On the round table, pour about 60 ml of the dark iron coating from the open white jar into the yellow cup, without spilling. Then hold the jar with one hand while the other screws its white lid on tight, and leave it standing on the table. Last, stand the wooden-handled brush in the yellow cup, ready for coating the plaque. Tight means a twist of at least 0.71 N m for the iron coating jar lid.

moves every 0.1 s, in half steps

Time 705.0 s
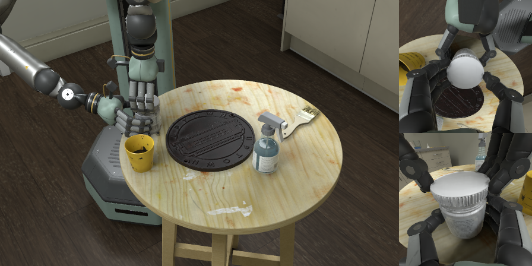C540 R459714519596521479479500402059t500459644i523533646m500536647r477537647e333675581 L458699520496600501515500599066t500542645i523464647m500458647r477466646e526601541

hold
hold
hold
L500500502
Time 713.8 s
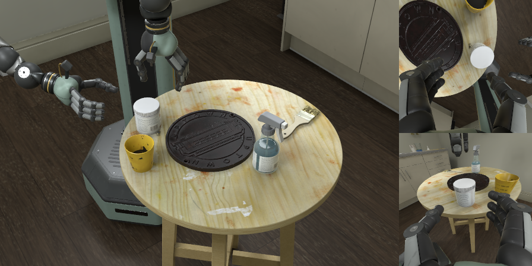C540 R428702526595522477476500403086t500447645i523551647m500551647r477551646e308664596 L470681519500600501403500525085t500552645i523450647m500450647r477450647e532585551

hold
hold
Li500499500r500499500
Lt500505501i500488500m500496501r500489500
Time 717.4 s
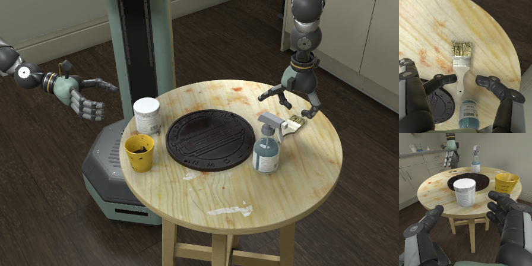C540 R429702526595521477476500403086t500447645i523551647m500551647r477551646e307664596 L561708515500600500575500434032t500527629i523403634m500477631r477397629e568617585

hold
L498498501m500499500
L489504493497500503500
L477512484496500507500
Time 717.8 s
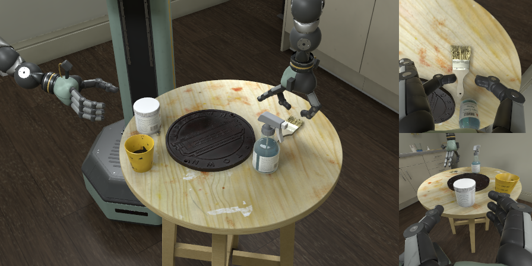C540 R429702526595521477476500403086t500447645i523551647m500551647r477551646e308664596 L560708514499600500575500433032t500526629i523402633m500476631r477397629e568617584

L464522471493500511500e494504480
L452530460490498516500e489510475
L453538462490498516500e487510474
L464540471491498512500e490514479
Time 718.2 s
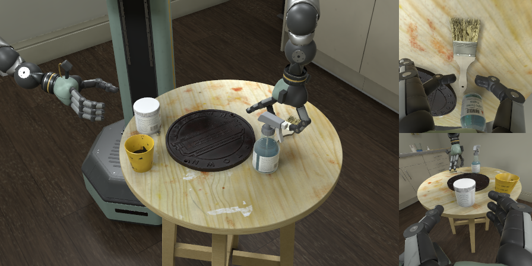C540 R429702526595521477476500403086t500447645i523551647m500551647r477551646e308664596 L551715506489599494575504434032t500526629i523402633m500476631r477397629e566619580

L477536484e493514484
L491528496497500503500
L498514501
hold
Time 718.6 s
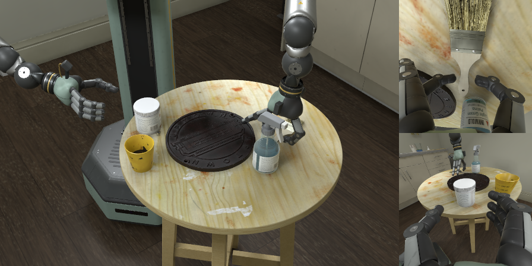C540 R429702526595521477476500403086t500447645i523551647m500551647r477551646e307664596 L548722504486599492575505434032t500526629i523402633m500476631r477397629e565621578

hold
hold
hold
L496502499
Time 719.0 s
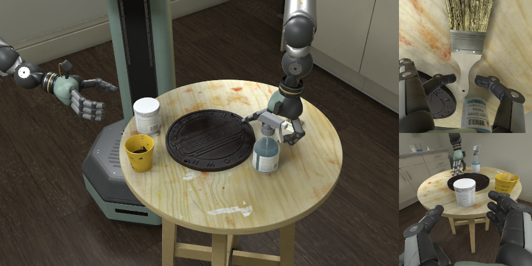C540 R429702526595521477476500403086t500447645i523551647m500551647r477551646e307664596 L548722504486599492575505434032t500526629i523402633m500476631r477397629e566621578

L495506497
L493506494
L495504497
L496504499
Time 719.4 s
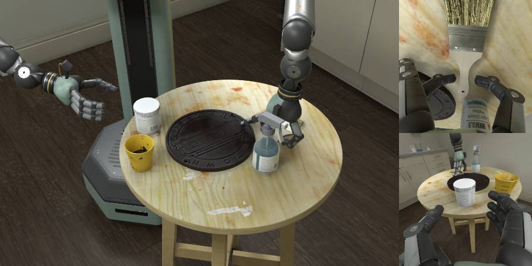C540 R429702526595521477476500403086t500447645i523551647m500551647r477551646e307664596 L547723503486599492575505434032t500525629i523402633m500476631r477397629e565621576

L500498502t500501501
L498496501t500501501i500498498
Lr500501501
Lt500501501i500495496
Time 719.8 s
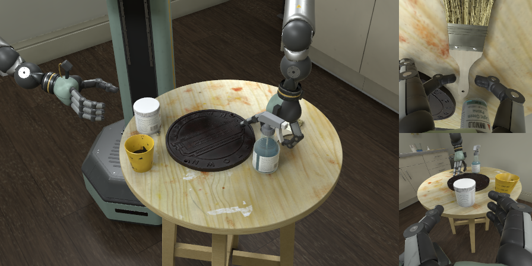C540 R429702526595521477476500403086t500447645i523551647m500551647r477551646e307664596 L547723503486599492575505434032t500526629i523403634m500476631r477397629e565621576

hold
hold
Lt500499500m500501500
Lt500496500m500505500
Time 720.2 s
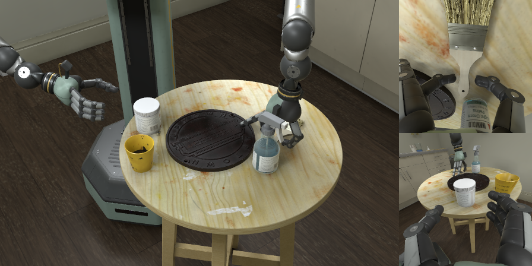C540 R429702526595521477476500403086t500447645i523551647m500551647r477551646e307664596 L547723503486599492575505434032t500526629i523399630m500476631r477397629e565621576

Lt500495500
Lm500505500
Lt500497500m500505500
Lt500497500m500505500
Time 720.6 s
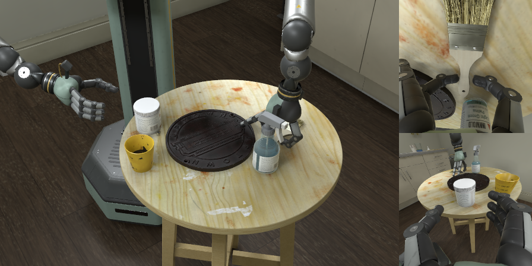C540 R429702526595521477476500403086t500447645i523551647m500551647r477551646e307664596 L547723503486599492575505434022t500522629i523398630m500482631r477397629e565621576

Lt500497500m500505500
Lt500497500m500505500
Lt500496500m500505500
Lt500500499m500502499
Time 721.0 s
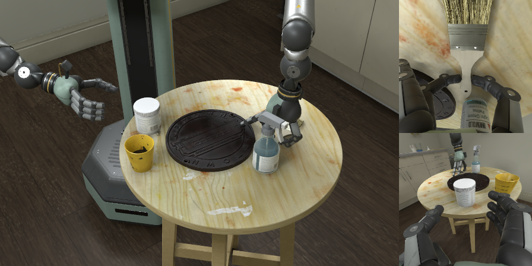C540 R429702526595521477476500403086t500447645i523551647m500551647r477551646e307664596 L547723503486599492575505434016t500519630i523398630m500486631r477397629e565621576

Lt500498498i500502501m500505497r500503502
L498500501i500506505m500506496r500506505
Lt500496498i500507506m500506497r500506505
L500500502i500504503r500506505
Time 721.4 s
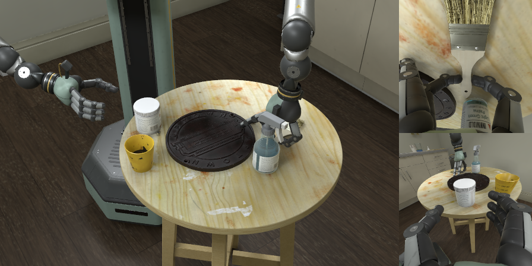C540 R429702526595521477476500403086t500447645i523551647m500551647r477551646e307664596 L547723503486599492575506434015t500519629i523404635m500487630r477399631e565621576

Lm500505498r500506505
Lr500506505
Li500503502
Li500504503r500506505
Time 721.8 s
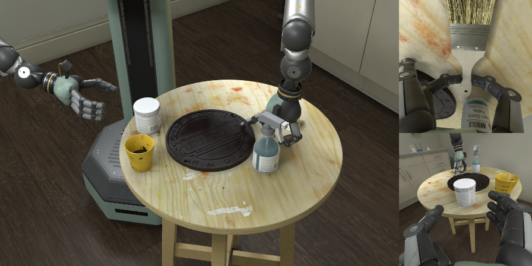C540 R429702526595521477476500403086t500447645i523551647m500551647r477551646e308664596 L547723503485599492575506434015t500519629i523405636m500487630r477400631e565621576

hold
L500498502500500500500
L500496502
L502492500497500497500r500506505
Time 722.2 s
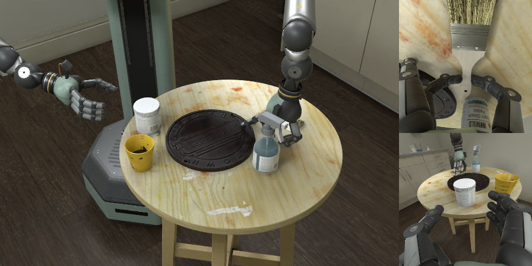C540 R429702526595521477476500403086t500447645i523551647m500551647r477551646e308664596 L547723503484598493575507434015t500519629i523407637m500487630r477402633e564621576

L501484502497500495500
L501476504
L503464507
L506456510i500501501m500505498r500502501
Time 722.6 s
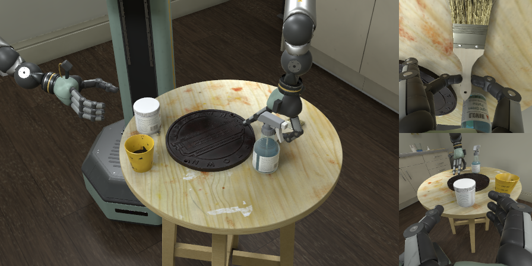C540 R429702526595521477476500403086t500447645i523551647m500551647r477551646e307664596 L547718503486599492575505434014t500519629i523409638m500487630r477407637e566620578

L507452512t500498499i500500499m500503499r500501500
L509454514i500498498r500498499
L512456517r500501500
L514458520t500497499i500501500r500502501
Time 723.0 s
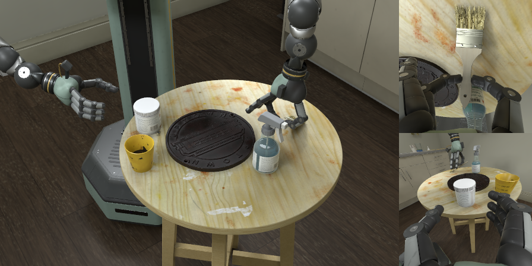C540 R429702526595521477476500403086t500447645i523551647m500551647r477551646e307664596 L550708506486599491575505434014t500519629i523408637m500487631r477407637e568620583

L517462524
L519462525
L517470523
L512476517
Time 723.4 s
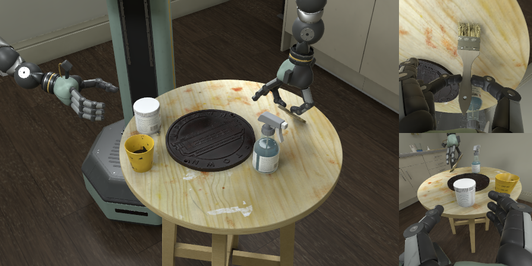C540 R429702526595521477476500403086t500447645i523551647m500551647r477551646e307664596 L554701511486599491575505434014t500518629i523410638m500487631r477410638e570620589

L506488512
L501494504
hold
hold
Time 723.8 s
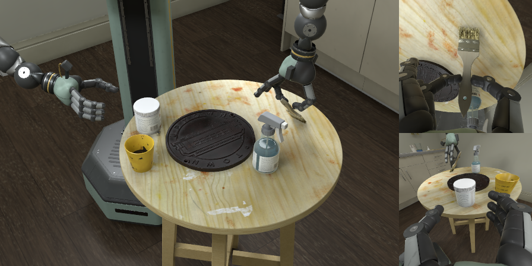C540 R429702526595521477476500403086t500447645i523551647m500551647r477551646e307664596 L555700512486599492575505434014t500518629i523410638m500487631r477410638e570621589

L495486503
L493474503m500505497
L480466497499498504500i500501501r500502501e497488497
L452458487495496511500t500497499i500502502m500506497e495484495
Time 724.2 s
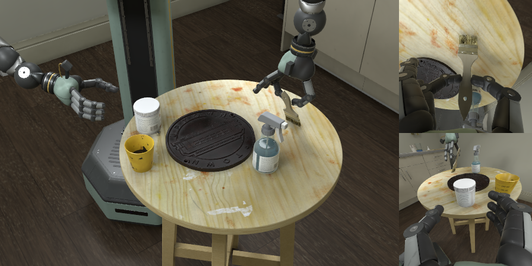C540 R429702526595521477476500403086t500447645i523551647m500551647r477551646e308663596 L554696512486599492575505434014t500518629i523410638m500487631r477410638e570620589

L428452475493494519500r500503502e494484492
L414454472492492525500
L409456468490492526500t500496498i500503501m500506497r500502502
L407460468489492528500i500502501r500502501
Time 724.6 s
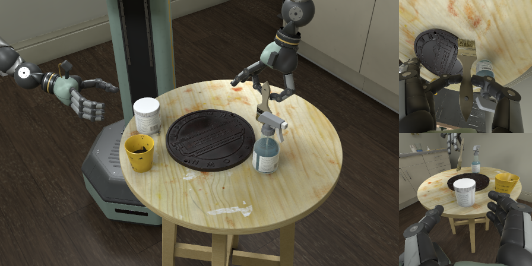C540 R429702526595521477476500403086t500447645i523551647m500551647r477551646e307664596 L535686505470594484577514438014t500519629i523413641m500487631r477413640e570618588

L409462468492492527500i500503501r500503501
L407462468491494521500t500495497i500504502m500507496r500503501
L403462467491496510500i500505503m500508496r500505502
L403466469495500497500t500494497i500505503m500509495r500505503e476462451
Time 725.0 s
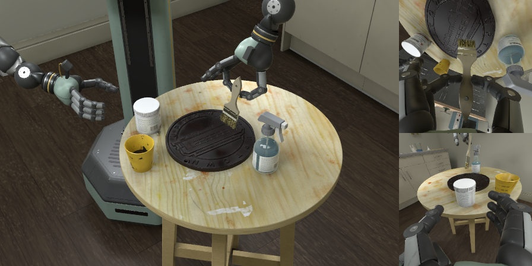C540 R429702526595522477476500403086t500447645i523551647m500551647r477551646e308664596 L515678497458588477578521441014t500519629i523417643m500487631r477417642e568615584

L400470472493504488500i500504502m500508496r500505503e468450443
L397474474486506491500t500496498m500506497e470460452
L396476480478506497500i500499499m500505498r500499499e477476466
L399480483472506504500i500496498m500506497r500496498
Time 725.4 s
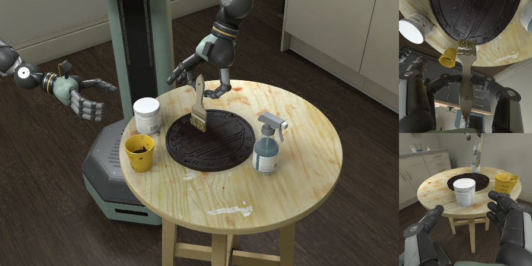C540 R429702526595521477476500403086t500447645i523551647m500551647r477551646e308664596 L496673491463588472577512437014t500519629i523421645m500487631r477421645e562606574

L397482482471506508500t500495498i500497499m500507497r500497499
L396486478477504511500t500495497i500501500m500508496r500500501
L395490473481500512500t500494497i500503501m500509495r500503501
L396494471487496511500i500503501m500510495r500502501e455482446
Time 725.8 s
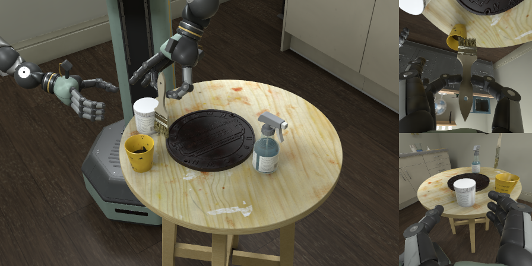C540 R429702526595521477476500403086t500447645i523551647m500551647r477551646e308664596 L470670485457579456575504433014t500518629i523420644m500487631r477419644e557605566

L406496472491494510500i500502501m500510494
L425496478494494507500r500502501
L452498487495496505500t500493496r500502501
L479496495t500494497m500509496
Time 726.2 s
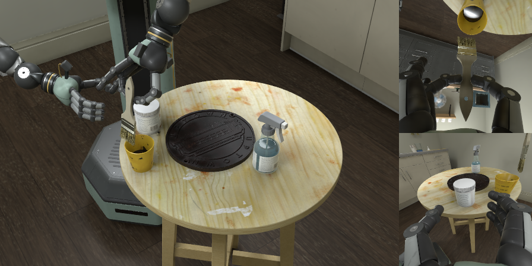C540 R429702526595521477476500403086t500447645i523551647m500551647r477551646e307664596 L454669479455575451577505436014t500519630i523422645m500487631r477421645e547602557

Lt500496498m500506497r500501500
Lt500497498i500497499m500505498r500498499
Li500495498r500495497
L499500504500502498500i500495497r500494497
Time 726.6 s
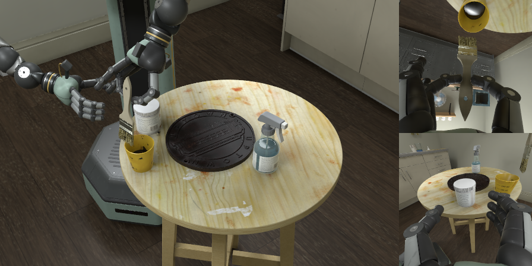C540 R429702526595521477476500403086t500447645i523551647m500551647r477551646e307664596 L453669479454574451577505436014t500519629i523419644m500487631r477420644e547602556

L503500505503502495500i500496498m500505497r500495497
L504498507507500487500
L508498510513500480500i500497499r500498499
L506506510513500478500t500496498m500506497
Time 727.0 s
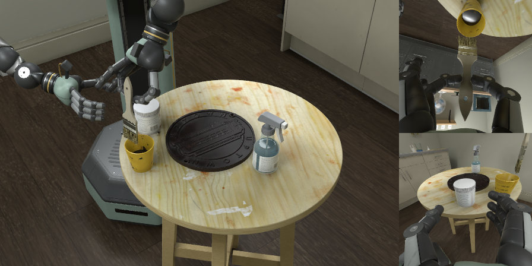C540 R429702526595521477476500403086t500447645i523551647m500551647r477551646e307664596 L454669480460580455577502436014t500519629i523415642m500487631r477415641e544599554

L503522507510500482500t500497498m500505497
L500538502509500488500
L499546498508500492500r500499500e469502476
L497546497506500493500e471504477
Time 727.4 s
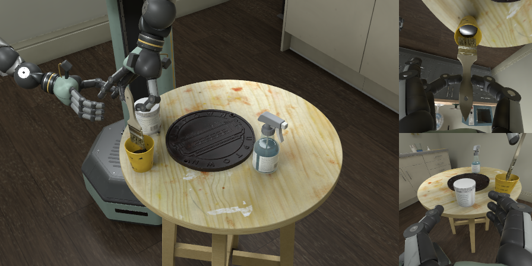C540 R429702526595521477476500403086t500447645i523551647m500551647r477551646e307664596 L455677481469587462577499436014t500519629i523414641m500487631r477414641e537597549

L493542496506500493500e471508477
L493538494506500493500e469510476
L493538494508500494500r500499499e467510476
L491532494508500494500
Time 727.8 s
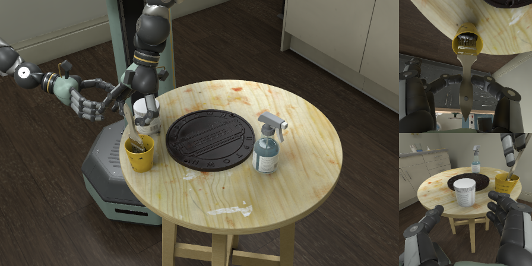C540 R429702526595521477476500403086t500447645i523551647m500551647r477551646e307664596 L453686479473590466576499436014t500519629i523414641m500487631r477413641e531599545

L491528494508500494500
L493520494508500494500m500505498r500501500
L495514497505500495500
L497508497503500497500
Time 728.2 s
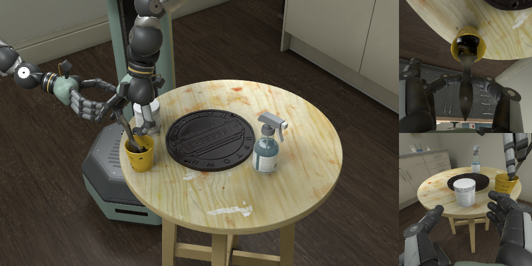C540 R429702526595521477476500403086t500447645i523551647m500551647r477551646e307664596 L452692478477593471576499435014t500519629i523414641m500487631r477414641e525600541

hold
hold
hold
hold
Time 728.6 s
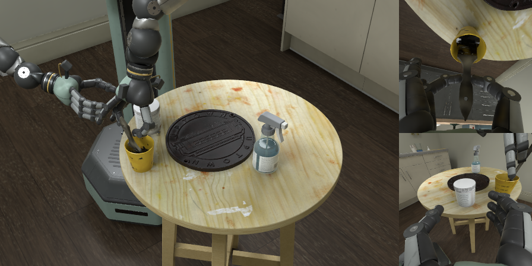C540 R429702526595521477476500403086t500447645i523551647m500551647r477551646e307664596 L452692477478593472576499435014t500519629i523414641m500487631r477414641e524600540

hold
L502500500
hold
hold
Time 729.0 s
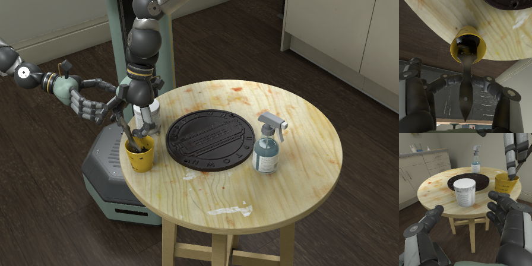C540 R429702526595521477476500403086t500447645i523551647m500551647r477551646e307664596 L452692477478593472576499435014t500519629i523414641m500487631r477414641e524600540

L501498502
hold
hold
Lt500498499m500503498
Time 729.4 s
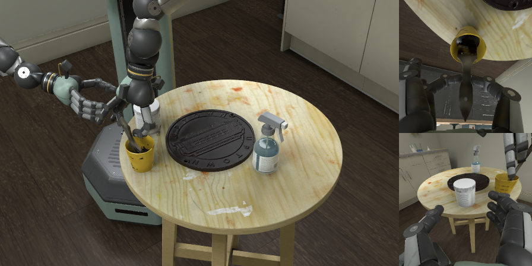C540 R429702526595521477476500403086t500447645i523551647m500551647r477551646e307664596 L452692477478593472576499435014t500519629i523414641m500487631r477414641e524600540

Lt500499500m500501500
Lt500501500m500499500
hold
Lt500502500m500498500
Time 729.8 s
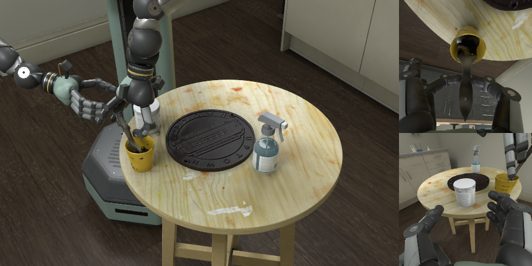C540 R429702526595521477476500403086t500447645i523551647m500551647r477551646e307664596 L452692477478593472576499435014t500519629i523414641m500487631r477414641e524600541

Lt500504500i500493496m500494500r500493496
Lt500507500i500489492m500492500r500490493
Lt500509500i500490492m500490499r500487491
Lt500509500i500495496m500490500
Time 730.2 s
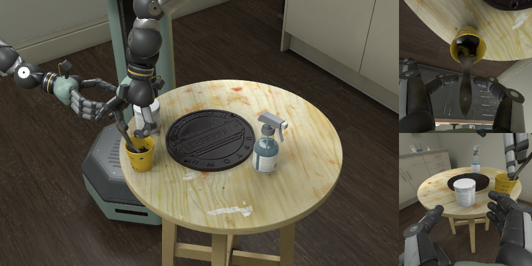C540 R429702526595521477476500403086t500447645i523551647m500551647r477551646e307664596 L452692477478593472576499435028t500525629i523406636m500479631r477405635e524600541

Lt500505500m500493500r500494495
Lm500496500r500496497
Li500496497
Li500496497
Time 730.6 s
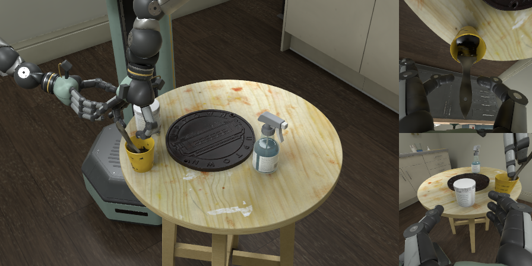C540 R429702526595521477476500403086t500447645i523551647m500551647r477551646e307664596 L452692477478593472576499435039t500530629i523404635m500473631r477398630e524600541

Li500496497
L503496505i500496496
L507488512i500496496
L514478520i500497497
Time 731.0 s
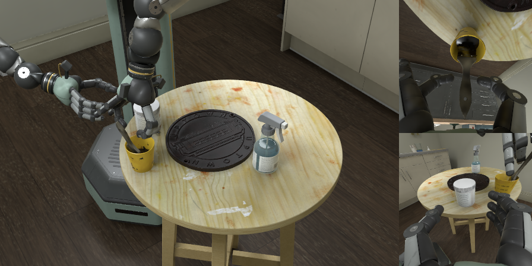C540 R429702526595521477476500403086t500447645i523551647m500551647r477551646e307664596 L453692478478593472576499435040t500530629i523399631m500472631r477397629e525600541

L522466528
L531452534
L532440538
L534432541e533468534
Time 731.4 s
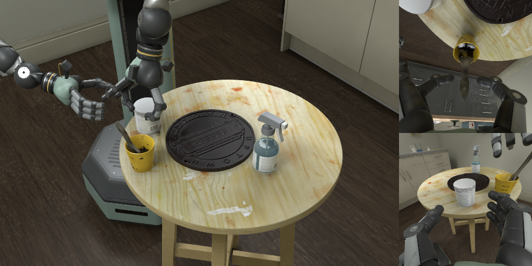C540 R429702526595521477476500403086t500447645i523551647m500551647r477551646e307664596 L458682485477593471576499435040t500530629i523398629m500472631r477397629e533596547

L534428541
L530432538
L526446529
L516464518
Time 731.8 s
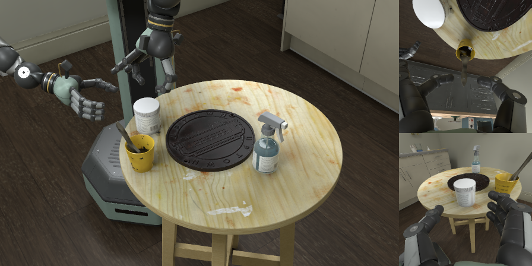C540 R429702526595521477476500403086t500447645i523551647m500551647r477551646e307664596 L465668492477593471576499435040t500530629i523398629m500472631r477397629e541591555

L506484510
hold
L500498502
hold
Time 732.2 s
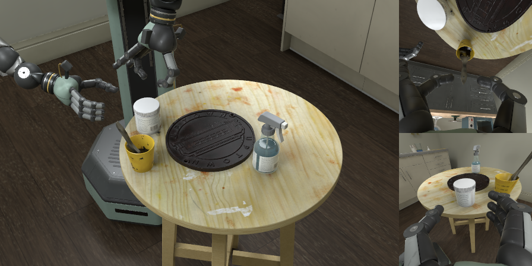C540 R429702526595521477476500403086t500447645i523551647m500551647r477551646e308664596 L466666493478593472576499435040t500530629i523398629m500472631r477397629e542590556

hold
hold
hold
hold
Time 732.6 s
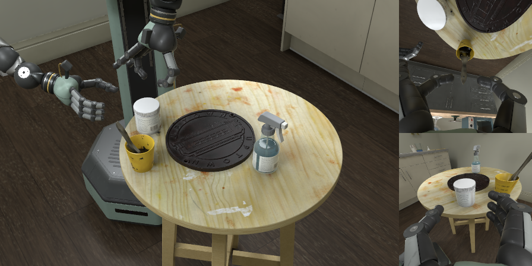C540 R429702526595521477476500403086t500447645i523551647m500551647r477551646e308664596 L466666493478593472576499435040t500530629i523398629m500472631r477397629e542590556

hold
hold
hold
hold
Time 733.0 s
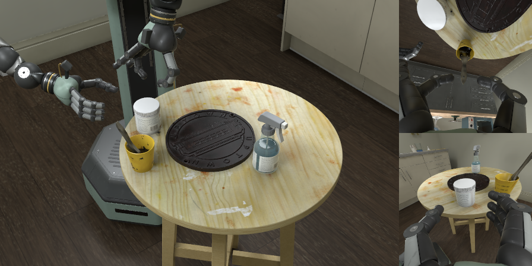C540 R429702526595521477476500403086t500447645i523551647m500551647r477551646e308664596 L466666493478593472576499435040t500530629i523398629m500472631r477397629e542590556

hold
hold
hold
hold
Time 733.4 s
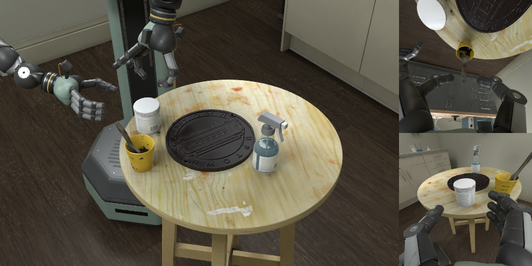C540 R429702526595521477476500403086t500447645i523551647m500551647r477551646e308664596 L466666493478593472576499435040t500530629i523398629m500472631r477397629e542590556

done
